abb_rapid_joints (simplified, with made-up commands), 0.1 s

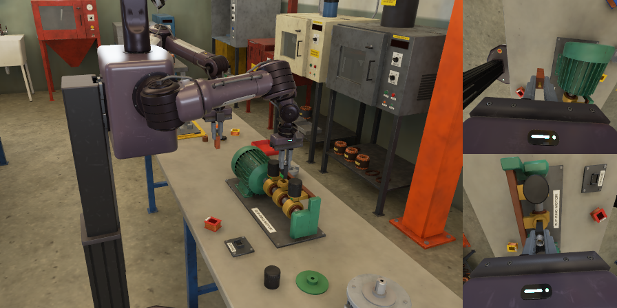R joints 98 0 -118 65 -68 19 -113, 547 2 234, 0 0 -100, -100 0 0, 15. L joints 116 63 -125 126 -74 3 59, 377 263 272, 0 0 -100, 100 0 0, 15. Torso joints 856. Base. Camera -99 -1091 850, 34 84 -42, 93 -36 1
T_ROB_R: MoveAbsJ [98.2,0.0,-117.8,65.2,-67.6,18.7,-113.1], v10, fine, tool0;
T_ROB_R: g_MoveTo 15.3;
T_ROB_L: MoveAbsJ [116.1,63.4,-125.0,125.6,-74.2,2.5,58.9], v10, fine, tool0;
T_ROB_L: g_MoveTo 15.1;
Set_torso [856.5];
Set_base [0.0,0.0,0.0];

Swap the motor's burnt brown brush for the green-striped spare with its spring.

T_ROB_R: MoveAbsJ [97.8,0.0,-118.0,65.2,-67.4,18.4,-113.0], v20, fine, tool0;
T_ROB_R: g_MoveTo 8.5;
T_ROB_L: g_MoveTo 7.8;
